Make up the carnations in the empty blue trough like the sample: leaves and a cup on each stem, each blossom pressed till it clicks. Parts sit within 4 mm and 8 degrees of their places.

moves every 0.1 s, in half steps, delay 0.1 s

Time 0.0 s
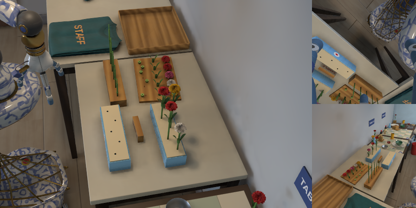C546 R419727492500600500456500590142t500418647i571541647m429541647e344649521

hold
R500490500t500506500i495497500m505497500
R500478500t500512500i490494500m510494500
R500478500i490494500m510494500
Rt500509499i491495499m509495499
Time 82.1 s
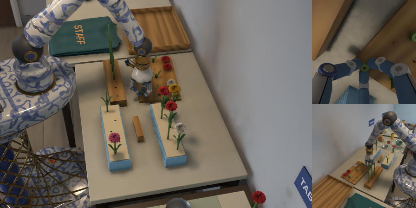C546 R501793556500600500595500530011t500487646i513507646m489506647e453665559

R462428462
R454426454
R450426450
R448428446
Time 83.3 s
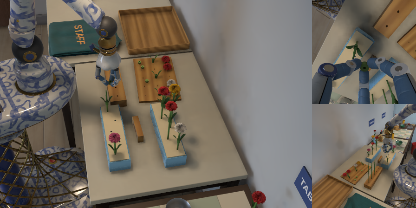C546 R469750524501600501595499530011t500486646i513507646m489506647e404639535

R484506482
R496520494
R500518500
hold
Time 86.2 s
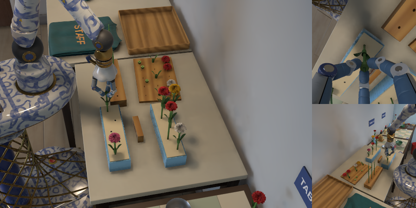C546 R467762521500600500595500530011t500486646i513507646m490506647e413640537

Rt500501499i498499499m502499499
R500502500t500499500i500501500m499500500
Ri501501500m499500500
Rt500498500i502501500m498501500
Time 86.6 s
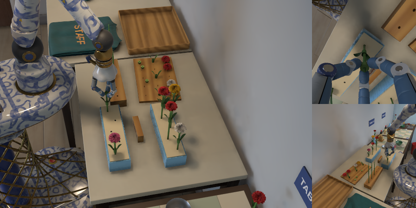C546 R467762521500600500595500530013t500486646i514508646m489507647e413640537

Rt500497500i502501500
Rt500496500i503502500m497502500
Rm496503500
Rt500498500i501501500
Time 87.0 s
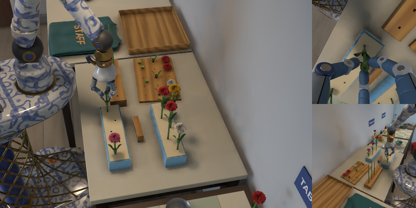C546 R467762521500600500595500530019t500482646i516509646m487508647e413640537

R500496500
R500482500
R500468502t500497500i502501500m497501500
R502460510t500491500i507504500m492504500
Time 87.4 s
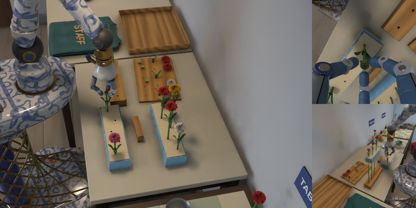C546 R467760521500600500595500530023t500481646i517510646m484510647e412640537

R506460520500498500500t500486500i512507500m488507500
R522468536m489506500
R538482552500496502500m493504500
R556498566500494502500
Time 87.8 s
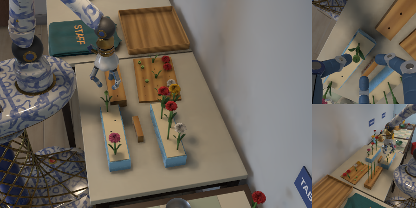C546 R470752527500600500595500531047t500468646i527516646m473516647e406639536

R570510570500494500500
R576518570
R578524566502494498500
R580530564502492498500e574532550
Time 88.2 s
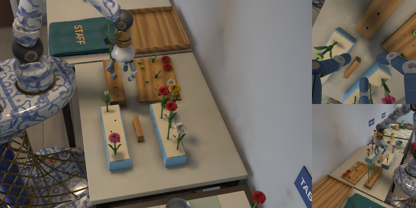C546 R487755544499600499593501536051t500467646i529517647m471517647e422643545

R580534560500494498500
R580536560500494498500
R580538558502494498500
R582540554502494498500
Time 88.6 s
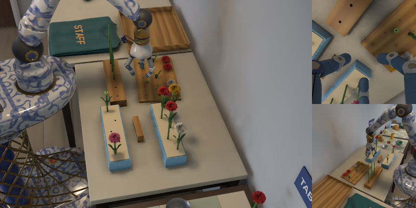C546 R502762555499600499592501540051t500467646i529517647m471517647e434650554

R582542554500494498500
R582544552500494498500
R580546550502494498500
R578548546502494498500
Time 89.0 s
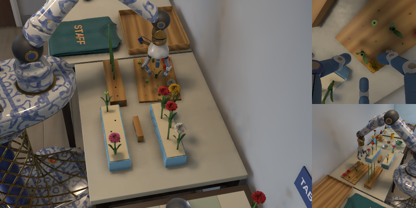C546 R521772569498600499590502544051t500467646i529517647m471517647e453667562

R572546542
R558542534500498496500
R540536522500498496500
R522532510
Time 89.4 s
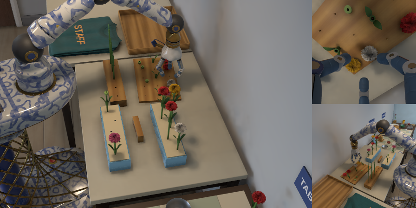C546 R533781577499600499589501546051t500467646i529517647m471517647e462681566

R510528502
R504518500
hold
hold
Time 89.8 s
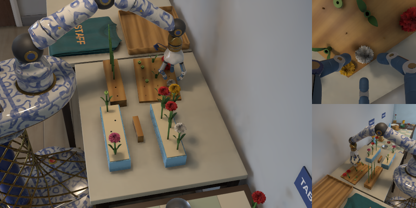C546 R534786577500600500589500546051t500467646i529517647m471517647e464683566

hold
R498514500
R498528500502500500500t500502500i498499500m502499500
R498536500t500503499i496498499m504498499
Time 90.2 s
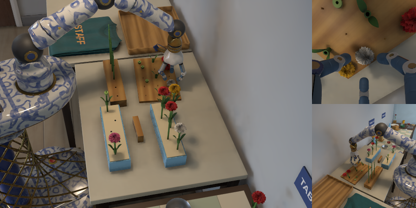C546 R534788577500600500589500546051t500467646i529517647m471517647e464684566

R500536498t500502500i498499500m502499500
R500530500t500502499i497498499m503498499
R500522500t500503500i496498499m504497499
R500512500i497498500m503498500
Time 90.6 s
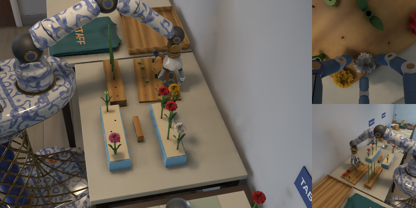C546 R534795577500600500589500546043t500470646i525515646m475515646e466688566

Rt500503501i497499501m503498501
Rt500503501i502501501m498501501
Rt500504501
Rt500505500
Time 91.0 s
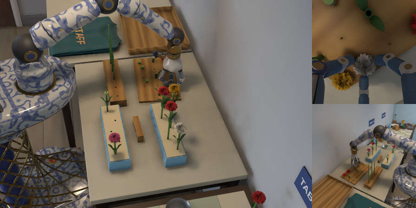C546 R534796577500600501589500546040t500473647i525514647m475514647e466688566

Rt500505500
R500500500t500506500
Rt500503499i496498499m504498499
Rt500504498i493496498m507496498
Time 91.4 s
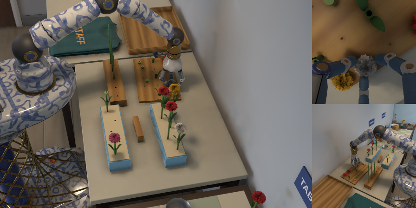C546 R534796577500600500589500546039t500478647i526515647m474515647e466688566

Rt500504497
Rt500506498i493496498m507496498
hold
hold
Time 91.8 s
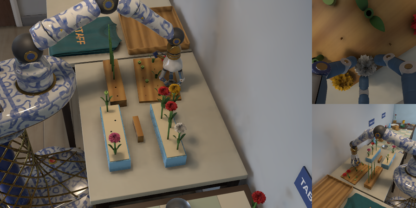C546 R534796577500600500589500546036t500478646i524514646m476514646e466688566

R498484500t500505498
R496466496
R484452486500504500500
R468448474500506500500
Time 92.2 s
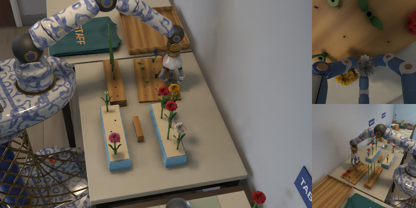C546 R533791576500600501589500546035t500478646i524514646m476514646e465686566

R452442460500508500500
R442440450500508502500
R436442444500510502500
R434444442498512502500e444432480
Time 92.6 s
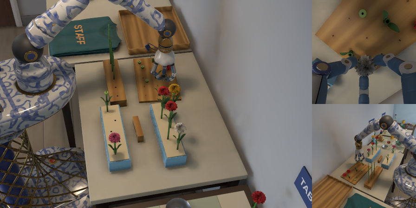C546 R523779567500600501591499541035t500479646i524514646m476514646e457671562

R430446442498512502500e442438480
R430448442500512502500i495495498m505496498e440442474
R430450440500512502500
R430452438500512502500
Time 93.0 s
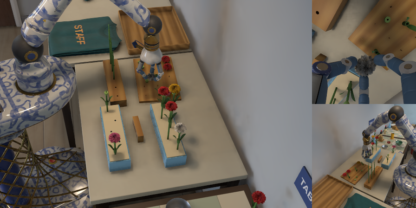C546 R508767555501600501594499533035t500479646i524513646m476513646e444657557

R430452440498512502500
R430454438498512502500
R428454438500512502500
R428454438500512504500
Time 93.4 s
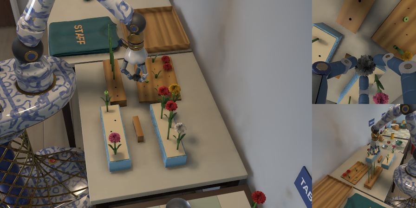C546 R491756540501600501597499523035t500478646i524513646m477513646e426645546

R428456436498512504500
R430460438498510502500
R430464442500510502500t500504499m505495498
R438470446500508502500
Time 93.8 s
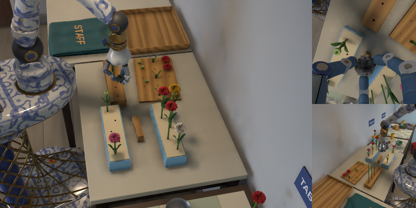C546 R478748529501600501599499517035t500478646i524513646m477513646e413640540

R452480456
R464492468498502502500
R480510482
R494522494
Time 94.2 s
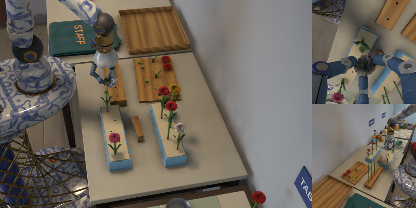C546 R468745520500600500599500514035t500478647i524513646m476512646e401639533

R502516500
R500506500
hold
hold
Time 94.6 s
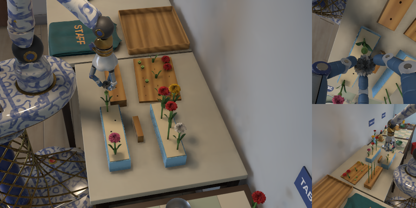C546 R468748520500600500599500514035t500478647i524513646m476512646e403639534

hold
R500502500
R498506502
R498508504
R496508506
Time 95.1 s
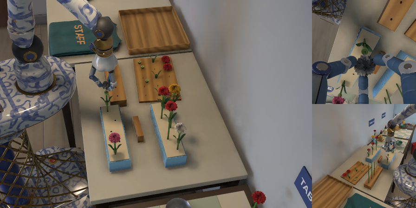C546 R468749520500600500599500514035t500477647i524513646m476512646e403639534

R496510506
R498510504
R498510504
R496508504
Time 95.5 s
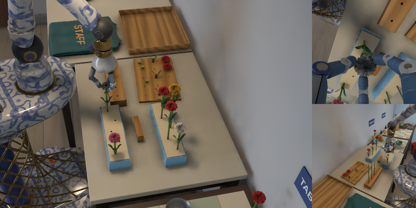C546 R467751521500600500599500514036t500477647i524513646m476512646e404639534

R496508504
R500508502
R502508500
R502506498
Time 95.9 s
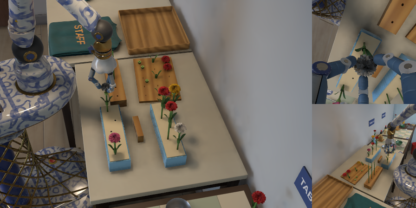C546 R467753522500600500599500514036t500477647i524513646m476513646e405639535

R500506496
R500500500
R500500500
hold
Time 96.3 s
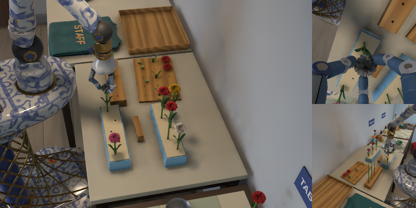C546 R467753522500600500599500514036t500477647i525513646m476513646e405639535

hold
R500500500
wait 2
R502498498
R500496498
R496496500
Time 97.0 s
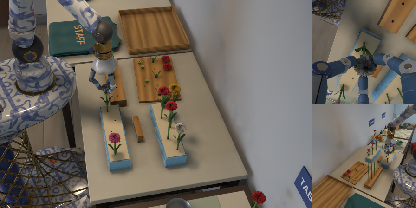C546 R467753521500600500599500514036t500477647i525513646m476513646e406639535

R492498500
R494502500
R498508500
R500510500
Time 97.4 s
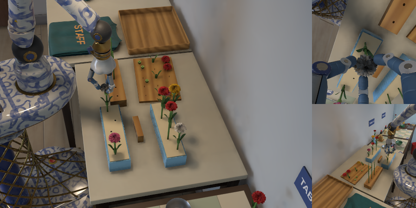C546 R466754521500600500599500514036t500477647i525513646m476513646e405639535

R500498500
R500498500
hold
hold
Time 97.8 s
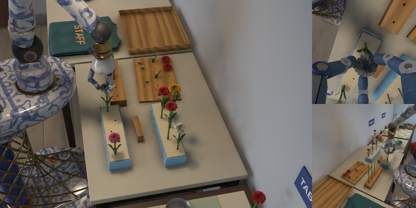C546 R466753521500600500599500514037t500477647i525513646m475512646e405639535

hold
hold
hold
hold
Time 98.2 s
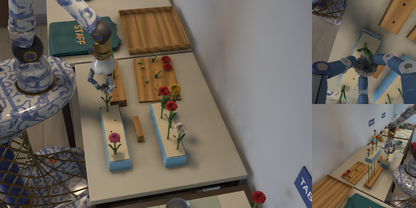C546 R466753521500600500599500514037t500477647i525513646m475512646e405639535

hold
Rm504500500
Ri497498499m501501500
hold
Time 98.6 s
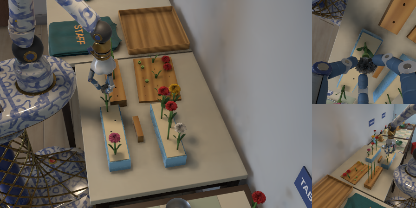C546 R466753521500600500599500514031t500479646i523512646m479511646e405639535

R500498502
R500494502
R500494500
R500498498m503498499
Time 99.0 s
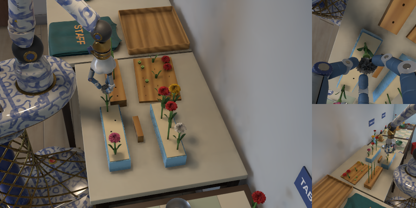C546 R466753521500600500599500514029t500481646i522511645m478511646e404639535

R500504498i497500500m504499500
R500508500t500501500
R500500500t500502499m503499499
Ri496499499m504498498
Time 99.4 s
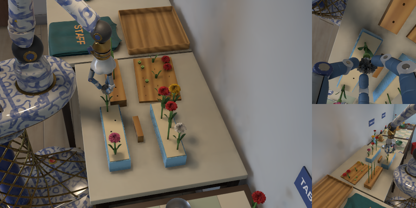C546 R466753521500600500599500514029t500482646i521511646m479512646e404639535

hold
Rt500502500i496498499
hold
Ri497498499
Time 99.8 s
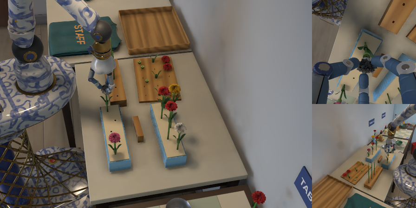C546 R466753521500600500599500514026t500482646i520511646m481511645e404639535

hold
Rt500503498i496497498m503498499
Rt500503499
hold
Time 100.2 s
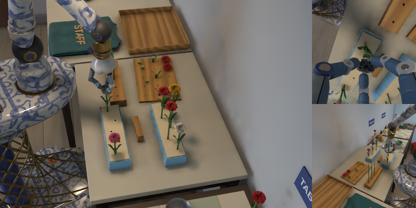C546 R466753521500600500599500514024t500483645i519510645m481511645e404639534

Ri498499499m504498499
Rt500501500i499499500m503498499
hold
Rt500502499
